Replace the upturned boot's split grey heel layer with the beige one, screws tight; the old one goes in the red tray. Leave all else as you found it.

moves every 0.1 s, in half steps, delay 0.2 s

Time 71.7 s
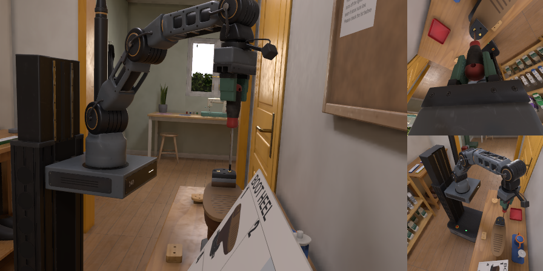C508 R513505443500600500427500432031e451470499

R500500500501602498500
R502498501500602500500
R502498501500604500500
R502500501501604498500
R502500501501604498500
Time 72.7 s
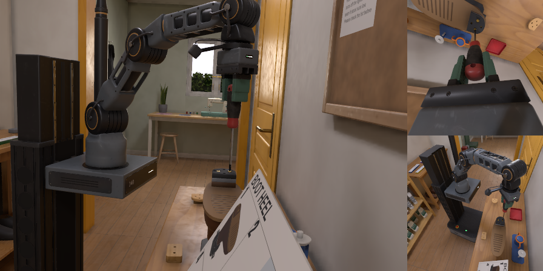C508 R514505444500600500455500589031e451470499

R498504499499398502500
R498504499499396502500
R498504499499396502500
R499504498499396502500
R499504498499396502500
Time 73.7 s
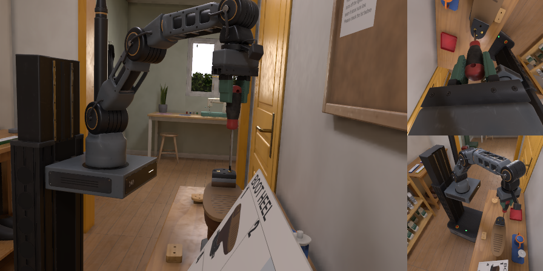C508 R513506444500600500419501442031e451470499

R501504496498394501500
R501504496498396501500
R501504496498394499500
R503504497498394499500
R503504497498396501500
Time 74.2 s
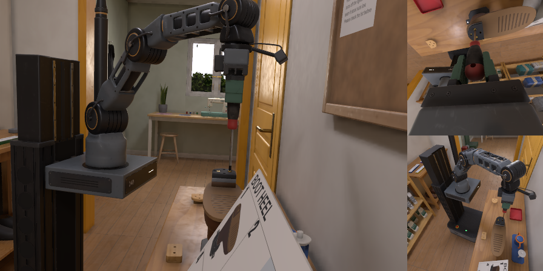C508 R513506443500600500504500400031e451470499

R505504497498394501500
R503504497498394499500
R502504499500394500500
R504504499498396499500
R504504501498394499500
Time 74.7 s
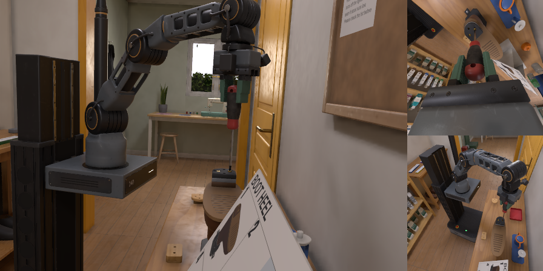C508 R513505443500600500587500450031e452471499

R502504501500394500500
R502504499500402500500
R502504499500440500500
hold
hold
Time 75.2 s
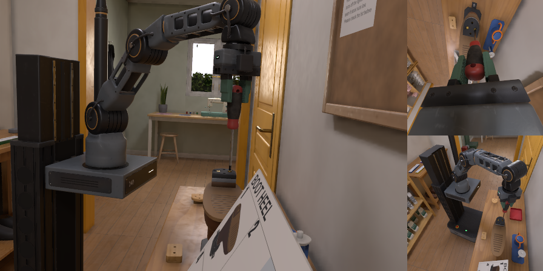C508 R514505443500600500590500544031e452471499

hold
R502498501
R502492501500506500500
R500492500501544498500
R499496498501584498500
R499498498501600498500
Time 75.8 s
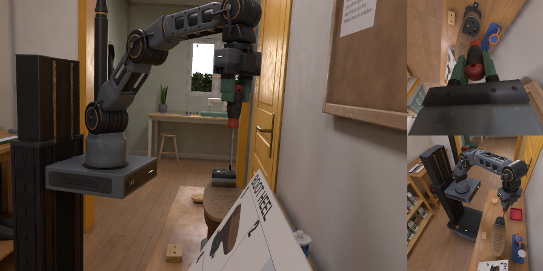C508 R514505443499600500587501550031e452471499

R498500499500602500500
R498500501500602500500
R498500499500604500500
R498498499501604498500
R498498499501604498500
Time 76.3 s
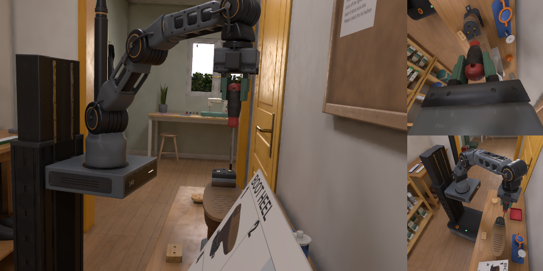C508 R513504443500600500592500462031e452471499

R498500501502602499500
R499500502502604501500
R499500502500604500500
R499500502500604500500
R498498501501602498500
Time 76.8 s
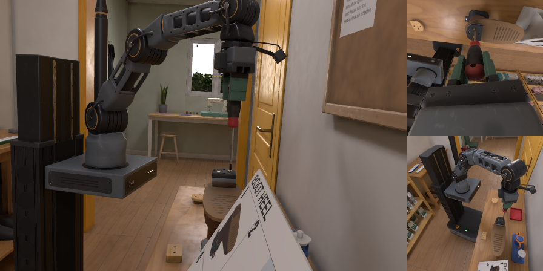C508 R513504443500600500518500402031e451471499

R499500502501604498500
R499500502500602500500
R501498502500604500500
R502498501501604498500
R499498502501604498500
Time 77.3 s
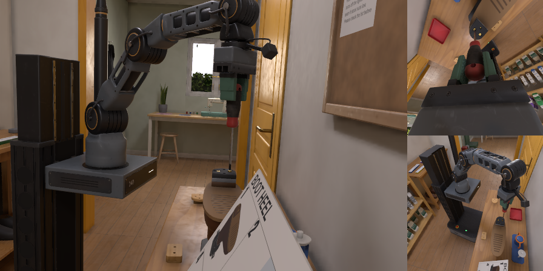C508 R513504444500600500427500431031e451470499

R499500502501604498500
R502500501501602498500
R502500501500604500500
R502500501500602500500
R502498501501604498500
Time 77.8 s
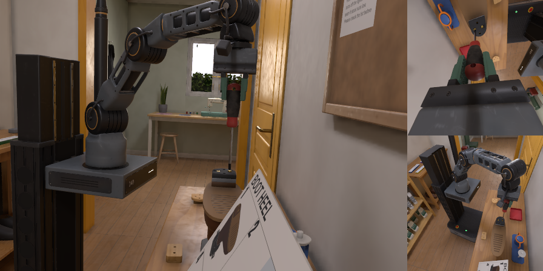C508 R513504444500600500403500525031e451470499

R502500499501598498500
R502506499500558500500
R500512500500512500500
R498508501500458500500
R498504501499416502500
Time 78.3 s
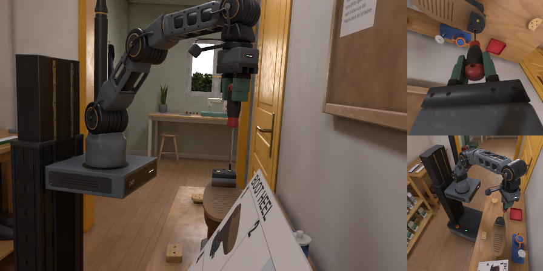C508 R514505444500600500455500589031e451470499

R498504499499398502500
R498504499499394502500
R499504498499396502500
R499504498499396502500
R499504498499394502500
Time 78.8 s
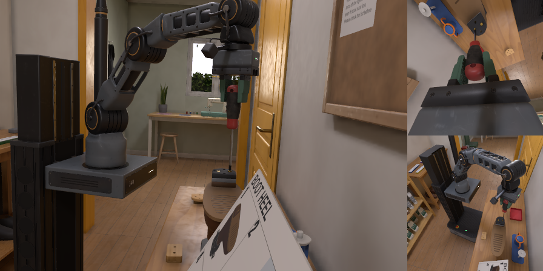C508 R513505444501600500407501537031e451469500

R499504498499394502500
R499504496498396501500
R499504496498396501500
R501504496498394501500
R501504496498394501500
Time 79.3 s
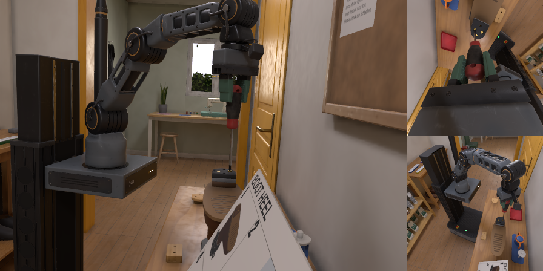C508 R513505444500600500418501442031e451470499

R501504496498396501500
R501504496498394501500
R501504496498394501500
R503504497498396499500
R503504497498396499500
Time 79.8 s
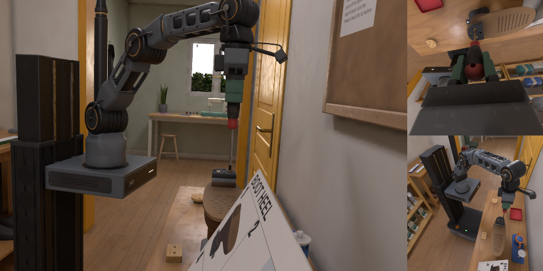C508 R513505443500600500505500400031e451470499

R503504497498396499500
R505504497498394499500
R504504499498394499500
R504504499498394499500
R504504499498396499500
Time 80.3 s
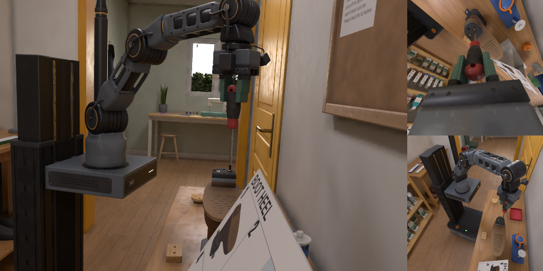C508 R513505443500600500586500449031e452471499

R504504499500396500500
R502504499500404500500
R502504501500440500500
R502504501501478498500
hold
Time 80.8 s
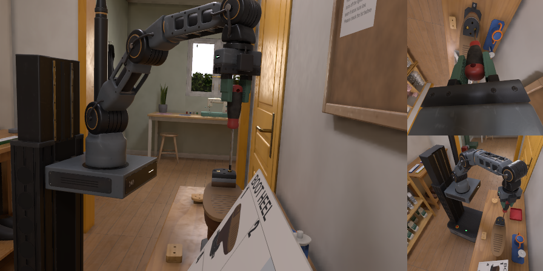C508 R514505443499600500590501544031e452471499

hold
hold
R502498499
R502492499500508500500
R500492500501544498500
R498496499501584498500
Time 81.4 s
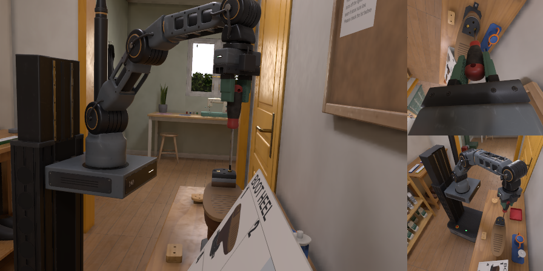C508 R514505443500600500585500552031e452471499

R498498499501600498500
R500500500500602500500
R498498499500604500500
R498500499500604500500
R498500499500604500500
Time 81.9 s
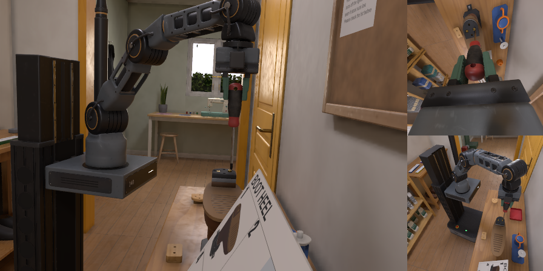C508 R514504443500600500598500481031e452471498

R498500501500602500500
R498498501501602498500
R498498501501604498500
R498500499502604499500
R499500502502602499500
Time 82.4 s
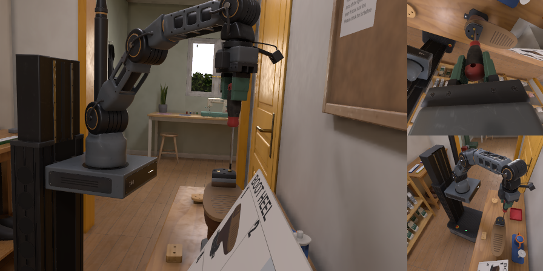C508 R513504443500600500538500407031e451470499

R499500502500604500500
R499498502500604500500
R501498502500602500500
R501500502501604498500
R501500502501604498500
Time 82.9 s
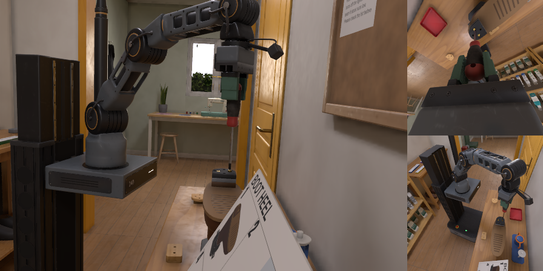C508 R513504443500600500442500418031e451470499

R499498502500604500500
R500500500500602500500
R502500501501604498500
R502500501501604498500
R502500501501602498500
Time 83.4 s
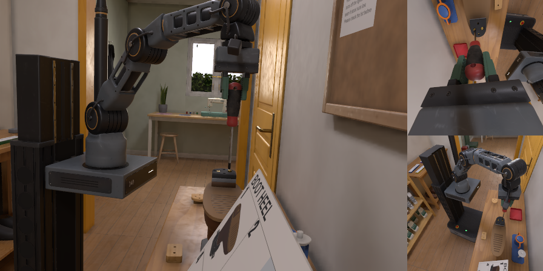C508 R513504444500600500400500504031e451470499

R502500501500602500500
R502500501500596500500
R502506501500560500500
R500510500500514500500
R498508499500458500500
